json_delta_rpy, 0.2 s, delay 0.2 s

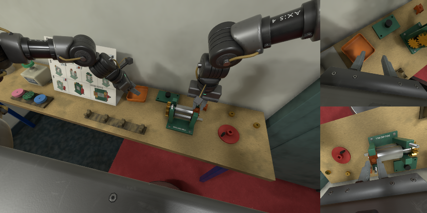R 485 -70 1018, 0 -1 -100, 7 100 -1, 20. L 555 237 981, 32 -38 -87, -76 -65 0, 48. Base. Head 12 54. Camera 122 16 1485, 57 12 -81, 21 -98 0

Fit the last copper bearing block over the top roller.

{"right": {"position": {"x": 30.1, "y": -15.7, "z": 7.3}, "rotation": {"roll": 0.0, "pitch": -6.2, "yaw": 7.4}, "grip": 0.25}}
